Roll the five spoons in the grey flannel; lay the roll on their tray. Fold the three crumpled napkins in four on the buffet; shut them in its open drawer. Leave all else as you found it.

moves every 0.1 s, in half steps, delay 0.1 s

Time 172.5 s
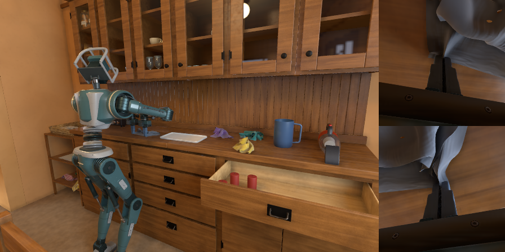C511 R404596663499600500582501443002e457544610 L371596690500600500583500444002e300532710

R488500480 L483500476
R488500480 L483500476
R486500479 L483500476
R486500479 L482500478
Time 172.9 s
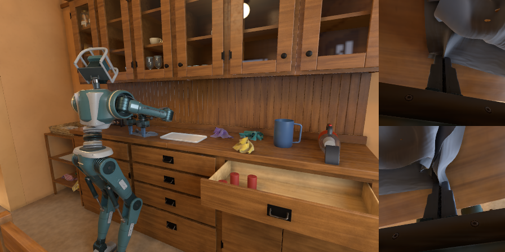C511 R401596659499600500582501443002e458545609 L368596684500600500583500444002e298533710

R488500483 L486498479
R493496487 L489496486
R499486497 L497488496
R505478507 L504478506
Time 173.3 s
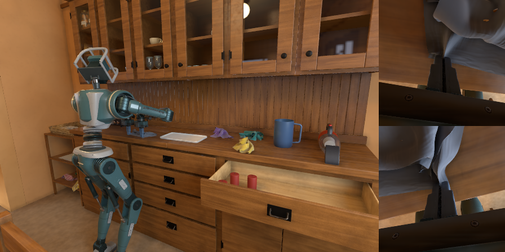C511 R399595656499600500582501443002e458546608 L365595681500600500583500444002e296533710

R508476511 L508474511
R508476511 L508476511
R509474513 L508476511
R509474513 L507474513
